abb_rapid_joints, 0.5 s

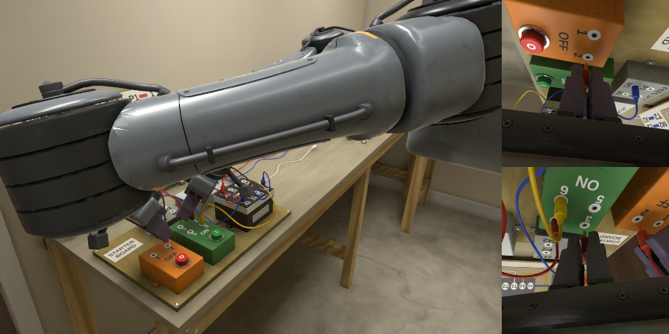R joints 80 -8 -101 76 -58 -31 137, 501 186 919, 43 25 -86, -50 86 0, 10. L joints 74 60 -90 93 -61 18 34, 483 268 917, -1 -51 -86, 100 0 -2, 10. Torso joints 614. Base. Camera -19 642 1353, 54 -72 -43, -80 -60 0
T_ROB_R: MoveAbsJ [80.0,-8.2,-101.2,75.7,-57.9,-30.7,137.1], vmax, fine, tool0;
T_ROB_R: g_MoveTo 10.5;
T_ROB_L: MoveAbsJ [73.7,59.8,-89.7,92.9,-60.8,17.6,33.6], vmax, fine, tool0;
T_ROB_L: g_MoveTo 10.4;
Set_torso [614.1];
Set_base [0.0,0.0,0.0];

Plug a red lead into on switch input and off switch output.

T_ROB_R: MoveAbsJ [78.9,-8.8,-102.1,73.8,-56.2,-30.8,135.6], vmax, fine, tool0;
T_ROB_R: g_MoveTo 0.0;
T_ROB_L: MoveAbsJ [72.0,60.3,-89.8,92.3,-58.4,17.9,32.1], vmax, fine, tool0;
T_ROB_L: g_MoveTo 0.0;
Set_base [0.1,0.1,0.0];
